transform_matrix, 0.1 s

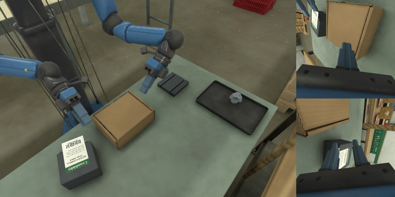R 442 -128 944, 86 -4 -52, 52 14 85, 33. L 499 112 961, -3 -73 -68, 5 68 -73, 0. Base. Camera 845 -214 1476, -45 45 -77, 73 69 -2
right matrix: -0.038 0.515 0.856 0.442 0.989 0.139 -0.040 -0.128 -0.140 0.846 -0.515 0.944; gripper: 0.033
left matrix: -0.998 0.049 -0.028 0.499 0.054 0.682 -0.729 0.112 -0.017 -0.730 -0.683 0.961; gripper: 0.000
base: 0.000 0.000 0.000

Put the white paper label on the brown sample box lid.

right matrix: 0.111 0.511 0.852 0.429 0.990 0.018 -0.140 -0.147 -0.087 0.859 -0.504 0.939
left matrix: -1.000 0.014 -0.013 0.502 0.019 0.668 -0.744 0.115 -0.001 -0.744 -0.668 0.963
